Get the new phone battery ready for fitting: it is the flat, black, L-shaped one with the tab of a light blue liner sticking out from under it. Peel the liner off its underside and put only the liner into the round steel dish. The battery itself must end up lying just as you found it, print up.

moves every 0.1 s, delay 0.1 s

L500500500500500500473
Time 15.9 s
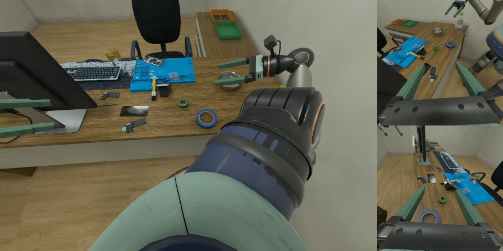C560 R525583352411539525526496597080e582601279 L406573301571550549556501417080e389567209

L501502501501499499500
L502505503503497498500
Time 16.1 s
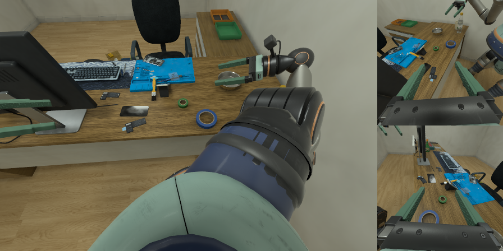C560 R525583352411539525526496597080e582601279 L406573301571549550557501418074e389567209

L503509506506493496500
L503513509509490494500
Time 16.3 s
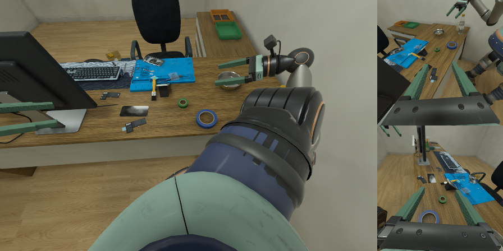C560 R525583352411539525526496597080e582601279 L407574302571546553559502419056e390568207

L503515511511488493500
L503516513512487493500
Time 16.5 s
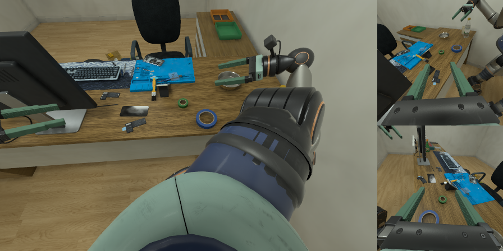C560 R525583352411539525526496597080e582601279 L407577304568539562566505425053e391574204

L502517513511486493500
L502518514511486493500
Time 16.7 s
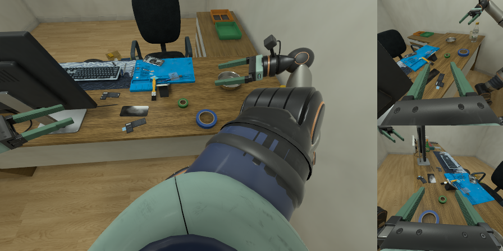C560 R525583352411539525526496597080e582601279 L408581307563530572573507432053e393580200

L501518513511485494500
L502519513510485494500
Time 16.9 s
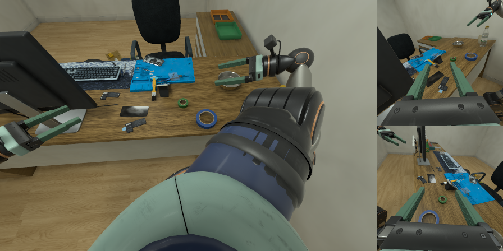C560 R525583352411539525526496597080e582601279 L408585310556521580580509441053e396587196

L502518513509485495500
L503519513509484495500
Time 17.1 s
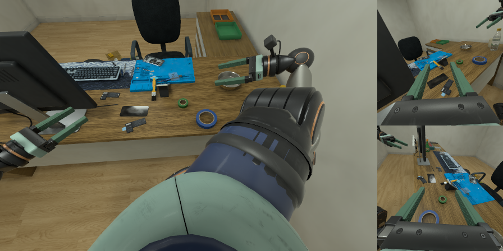C560 R525583352411539525526496597080e582601279 L409589312548513587587509451053e401593193

L503520511508483495500
L505520509507483495500
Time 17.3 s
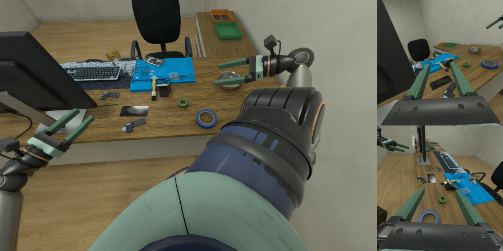C560 R525583352411539525526496597080e582601279 L409593315537505593592509463053e406598192

L506522509506483495500
L507522508504482495500
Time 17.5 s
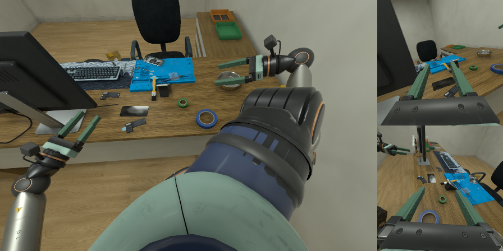C560 R525583352411539525526496597080e582601279 L410598317525499597597506475053e412604190

L507521506502483495500
L507519505500485495500e502501496
